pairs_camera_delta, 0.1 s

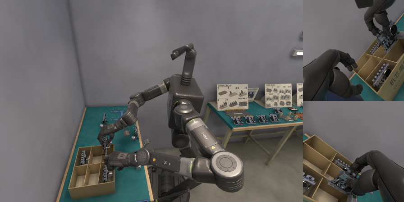R -278 248 904, -31 82 48, -93 -15 -33, 9, tips 16 35 125, 24 59 125, 7 59 125, -10 43 56, -22 42 51. L -186 323 753, -40 75 53, 88 48 -1, 42, tips 15 -19 125, 24 -75 125, 6 -75 125, -10 -40 66, -21 -39 59. Base. Camera 1686, 8 -86 -50

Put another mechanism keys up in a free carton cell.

R: position x=+0 y=+10 z=+7 rotation rx=-0.1 ry=+0.8 rz=-0.4 grip=-9 thumb thumb_x=+3 thumb_y=+25 thumb_z=-10 index index_x=-3 index_y=-13 index_z=-5 middle middle_x=-2 middle_y=-11 middle_z=-5 ring ring_x=+0 ring_y=+0 ring_z=+0 little little_x=+1 little_y=-1 little_z=+1 | L: position x=+0 y=+0 z=+0 rotation rx=+0.0 ry=+0.0 rz=-0.1 grip=+1 thumb thumb_x=+0 thumb_y=+0 thumb_z=-1 index index_x=+0 index_y=+0 index_z=-1 middle middle_x=+0 middle_y=+0 middle_z=+0 ring ring_x=+0 ring_y=+0 ring_z=+0 little little_x=+1 little_y=+0 little_z=+0 | base forward=+0 left=+0 turn_left=+0.0
